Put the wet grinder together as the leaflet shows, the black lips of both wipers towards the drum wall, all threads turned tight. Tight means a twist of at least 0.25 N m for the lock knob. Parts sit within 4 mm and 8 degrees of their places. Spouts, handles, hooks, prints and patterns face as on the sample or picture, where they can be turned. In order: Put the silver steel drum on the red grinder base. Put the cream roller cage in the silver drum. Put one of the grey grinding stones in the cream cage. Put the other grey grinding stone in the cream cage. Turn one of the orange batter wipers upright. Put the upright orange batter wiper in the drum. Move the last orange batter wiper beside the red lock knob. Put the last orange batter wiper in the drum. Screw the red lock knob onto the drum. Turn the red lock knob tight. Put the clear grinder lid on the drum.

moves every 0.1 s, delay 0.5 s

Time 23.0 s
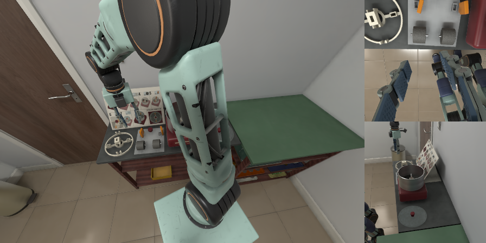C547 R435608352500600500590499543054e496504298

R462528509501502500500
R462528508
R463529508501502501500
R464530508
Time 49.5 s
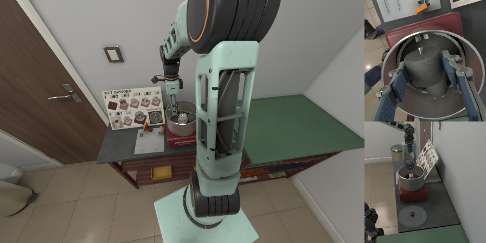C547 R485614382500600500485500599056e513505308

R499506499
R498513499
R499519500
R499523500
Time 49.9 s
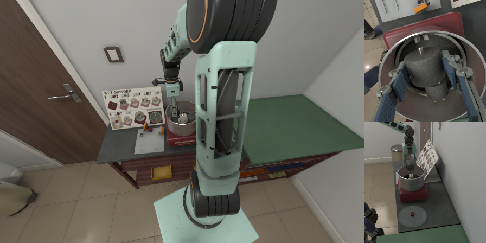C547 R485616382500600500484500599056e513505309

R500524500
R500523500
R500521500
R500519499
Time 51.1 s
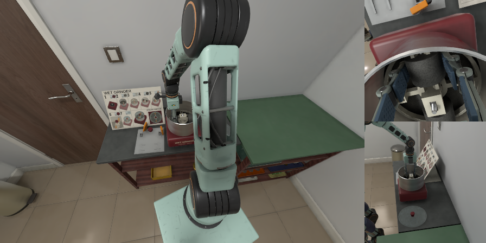C547 R484637382500600500484500599056e511511319

R500500499
hold
hold
hold
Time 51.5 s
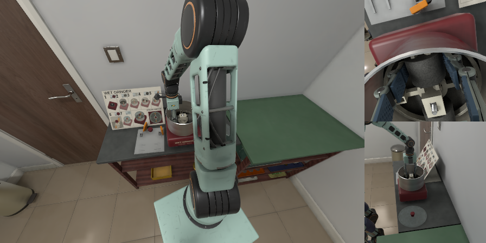C547 R484637382500600500484500599066e511511320

R500493500
R500485500500500500460
R500472500500500500460
R498460500499501500460
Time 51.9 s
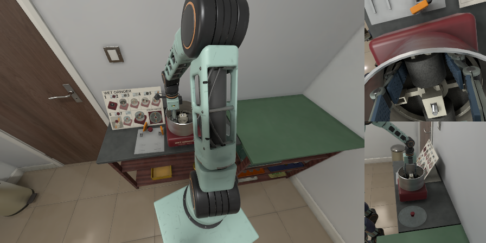C547 R484637382500600500484500599069e511511319

R493453502499505500500
R485453504498512500500
R472464507496522500500
R460477511494531499500
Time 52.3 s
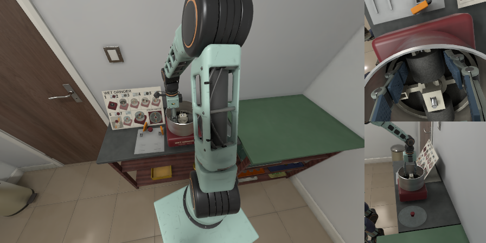C547 R484633382500600500484500599063e511510318

R452491514493538498500
R449502514493542497500
R448510513493544495500
R451516513493544494500
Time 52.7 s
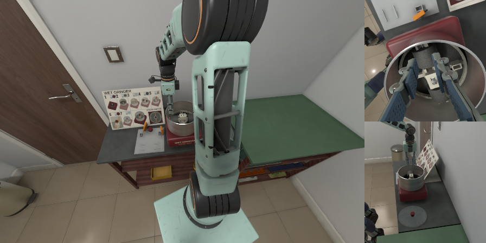C547 R479612384500600498497502600027e511506311

R453523512493545493500
R458530510493543493500
R465537508493540492500
R472543508494537492500
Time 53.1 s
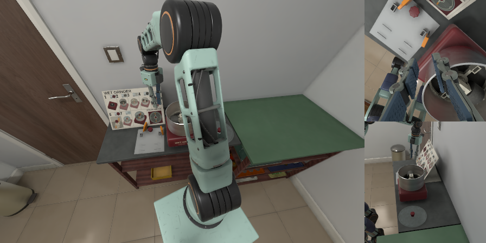C547 R458609389500599488553511584027e501513321

R479547506496529493500
R485549504497521495500
R491549503498512497500
R497544503
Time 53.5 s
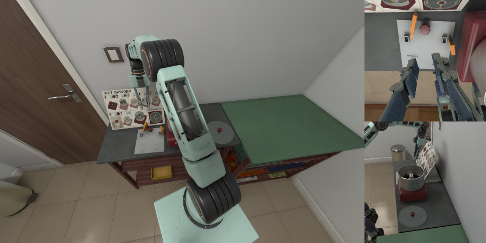C547 R438621393499597476595509531027e485530335

R499532501
R499519500501500501500
R500508500
hold
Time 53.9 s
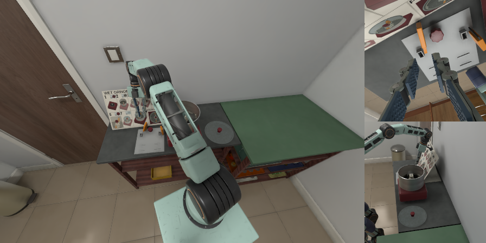C547 R430642395498595469600499491027e476550343

hold
hold
hold
R502505501500500501500
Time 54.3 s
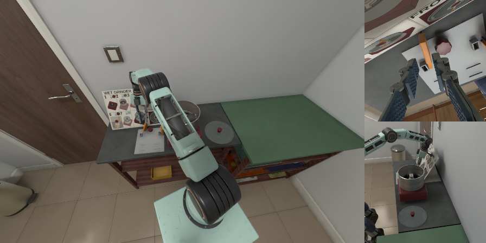C547 R429654396498595469599499490027e474558346

R505510501500500502500
R504516501
R501519500
R500519500
R500514500
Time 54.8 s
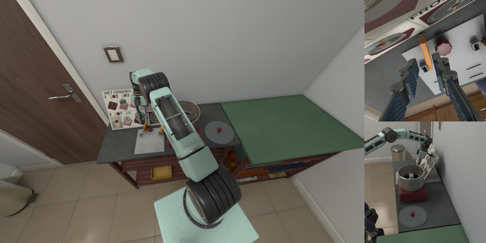C547 R429654396498595469599499490027e474557346

R500507501
hold
R500500500
R500499500501500500473
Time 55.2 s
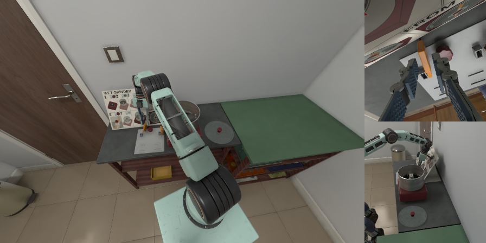C547 R431661396496595469599501490027e475560347

hold
hold
hold
hold
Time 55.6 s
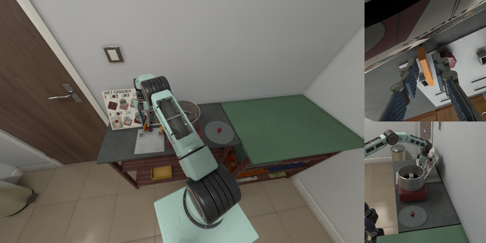C547 R431664396496595469599501490027e474562348

hold
hold
hold
R500494498
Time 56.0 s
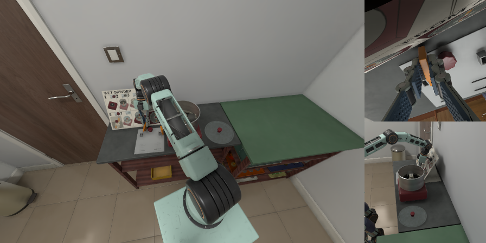C547 R431664396496595470599501490011e474561347

R500488497500500501500
R499484496505500504500
R498485495509500507500
R498487494512500508500
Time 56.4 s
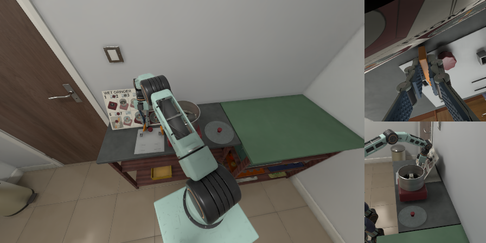C547 R431664396496595470599501490011e474561347

R499490495513500508500
R498492495513500508500
R498493494513500508500
R499494494513500508500
